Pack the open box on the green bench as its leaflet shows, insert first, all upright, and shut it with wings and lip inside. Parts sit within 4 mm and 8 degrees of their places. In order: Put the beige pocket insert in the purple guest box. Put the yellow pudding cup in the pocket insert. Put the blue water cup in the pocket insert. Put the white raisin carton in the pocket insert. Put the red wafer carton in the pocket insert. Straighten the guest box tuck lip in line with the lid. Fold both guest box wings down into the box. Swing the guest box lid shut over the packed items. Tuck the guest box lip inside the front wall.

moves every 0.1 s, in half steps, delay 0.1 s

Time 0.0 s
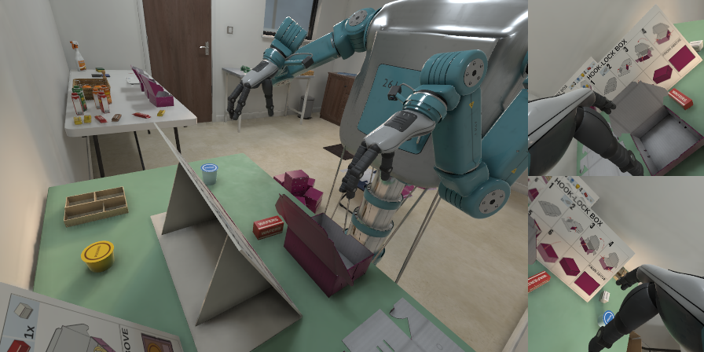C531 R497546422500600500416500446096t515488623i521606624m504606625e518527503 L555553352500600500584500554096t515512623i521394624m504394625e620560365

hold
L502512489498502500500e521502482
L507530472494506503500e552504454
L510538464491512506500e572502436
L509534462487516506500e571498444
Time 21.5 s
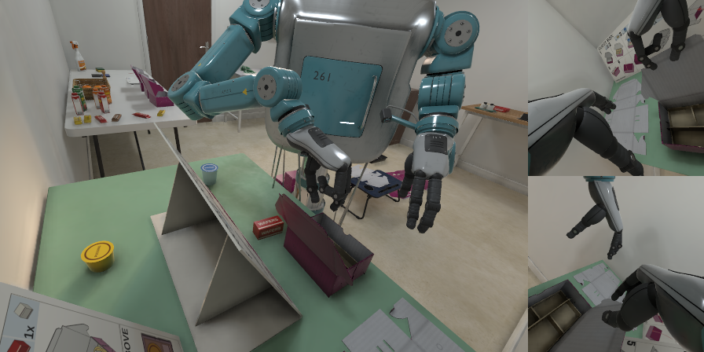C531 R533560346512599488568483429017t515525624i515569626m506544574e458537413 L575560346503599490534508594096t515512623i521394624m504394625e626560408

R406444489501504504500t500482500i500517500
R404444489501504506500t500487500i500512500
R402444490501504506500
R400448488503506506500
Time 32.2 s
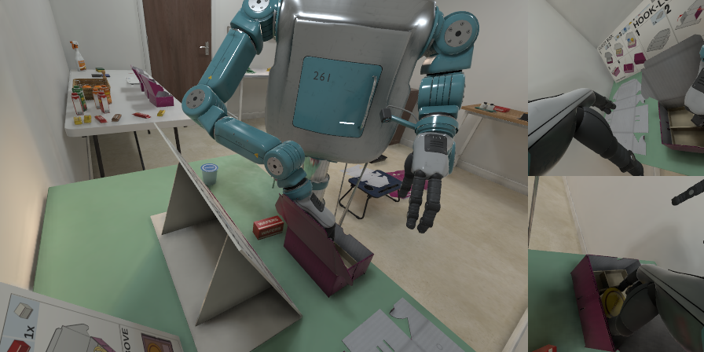C531 R539604361493600494592504462033t515514624i515581626m507544564e465544417 L575560346503599490534508594096t515512623i521394624m504394625e626560408

Rt500496500i500504500
Rt500496500i500502500
Rt501496500
hold
Ri501501500
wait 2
R502488502
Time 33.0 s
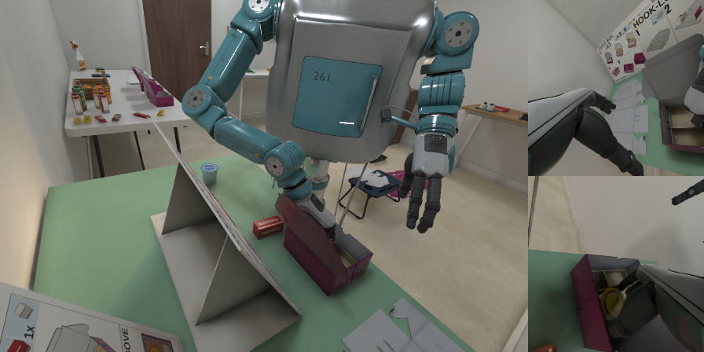C531 R539604361493600494592504462039t516510624i516584626m507544564e465544417 L575560346503599490534508594096t515512623i521394624m504394625e626560408

R502474502i500502500
R502456500i500501500
R502444502i499500500m500500505
R502430502500498500500t499500500m500500506
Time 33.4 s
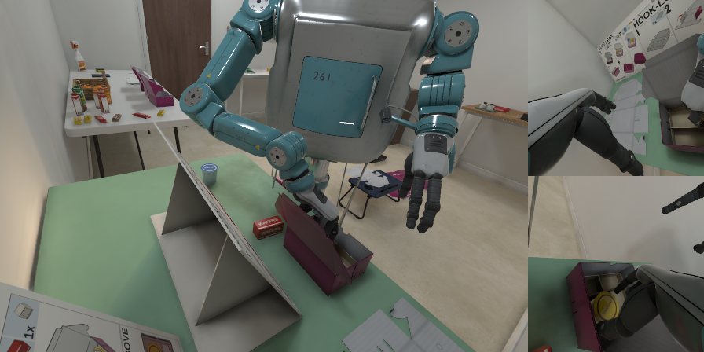C531 R539597361493600494592504462040t516509624i516585626m507544564e464543416 L575560346503599490534508594096t515512623i521394624m504394625e626560408

R499424504500496500500t499497500i499503500m500499507
R485436517502492500500t500494500i500506500m500500506
R470458536502490498500
R452480558501488496500
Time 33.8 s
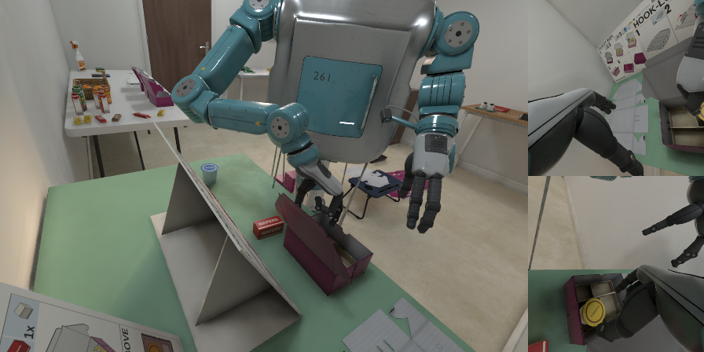C531 R537583364494600494594504466045t515506624i515589626m507543573e460539414 L575560346503599490534508594096t515512623i521394624m504394625e626560408

R437498575501486494500
R427506579501486496500t500499500
R425510577501486496500m500500501
R424510575501488496500
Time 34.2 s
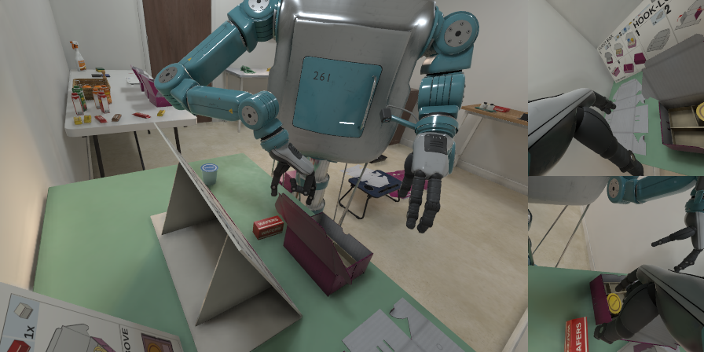C531 R524582380498600493597500475049t515503624i515590626m507543574e445535427 L575560346503599490534508594096t515512623i521394624m504394625e626560408

R420508572502488498500
R417506568502488498500
R415504567502488498500
R414504565500490500500
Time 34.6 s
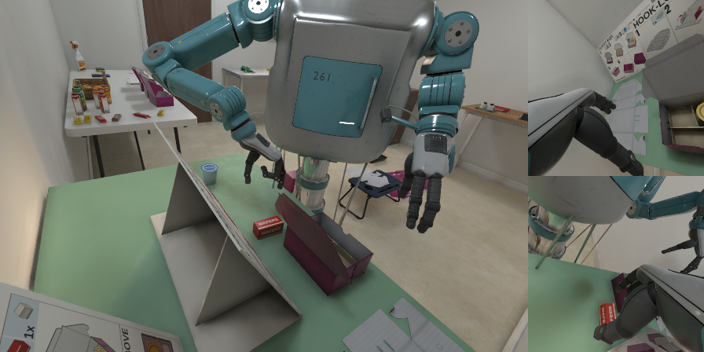C531 R506583395501600493599498484049t515503624i515590626m507543574e431524445 L575560346503599490534508594096t515512623i521394624m504394625e626560408

R414502565500490500500
R417498568500490502500
R417496568500492502500
R419494570498494502500
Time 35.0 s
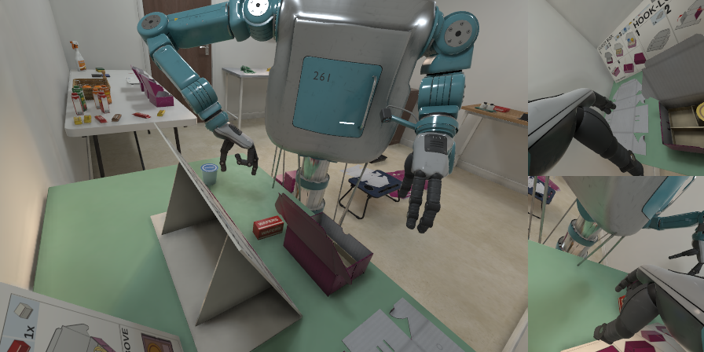C531 R488583410501600493600498491049t515503624i515590626m507543574e424507460 L575560346503599490534508594096t515512623i521394624m504394625e626560408

R420494572498494502500
R422494571499494504500
R423500567499494504500
R438512558498494502500
